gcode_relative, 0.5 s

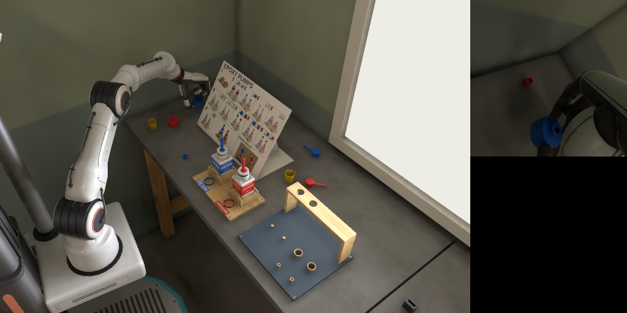R 652 551 868, 15 -21 -97, 88 48 3, 22, tips 24 35 154, 25 96 156, 9 61 96, -14 57 86, -30 57 78. Base. Camera 125 -864 1942, 33 66 -68, 89 -45 -1

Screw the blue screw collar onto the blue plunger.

G91 G1 X-86.1 Y-82.4 Z6.5 A-0.1 B-0.2 C-5.5 S6.9
M100 (middle) 0.0 1.1 -4.8
M100 (ring) -1.0 1.2 -4.3
M100 (little) -0.9 1.3 -3.6
